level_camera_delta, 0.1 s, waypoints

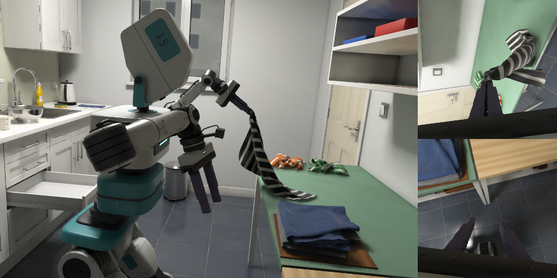R 33 374 896, 34 94 -4, -42 11 -90, 61. L 212 186 1615, 81 57 12, -51 79 -34, 3. Base. Camera 1353, 1 20 98, 100 -7 0

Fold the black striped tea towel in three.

R499500500500500501500 L500500500499500500497 B500500500
